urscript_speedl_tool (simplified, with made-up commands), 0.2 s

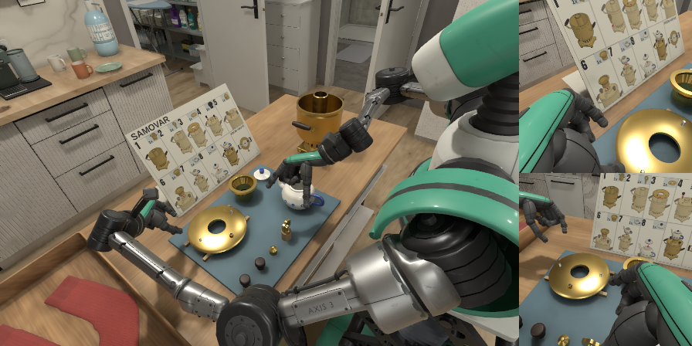R 38 528 528, -36 83 -43, -78 -1 63, 72, tips 15 -12 123, 15 106 124, 6 43 75, -10 40 66, -22 38 60. L -263 580 494, 49 83 25, 45 0 -89, 32, tips 15 -15 124, 15 -79 125, 6 -44 74, -10 -40 66, -21 -39 60. Base. Camera 699, -4 65 76, 100 6 0

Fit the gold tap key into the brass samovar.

right: speedl(in_tool([-0.023, -0.014, 0.020, 0.03, -0.03, 0.00]), a=5)
right: rq_move(66)
right: set_thumb([0.000, 0.000, 0.000])
right: set_index([0.000, 0.000, 0.000])
right: set_middle([0.000, 0.000, 0.000])
right: set_ring([0.000, 0.000, 0.000])
right: set_little([0.000, 0.000, 0.000])
left: speedl(in_tool([0.000, 0.000, 0.000, 0.00, 0.00, 0.00]), a=5)
left: rq_move(171)
left: set_thumb([0.000, 0.000, 0.000])
left: set_index([0.000, 0.000, 0.000])
left: set_middle([0.000, 0.000, 0.000])
left: set_ring([0.000, 0.000, 0.000])
left: set_little([0.000, 0.000, 0.000])
set_base([0.000, 0.000, 0.00])
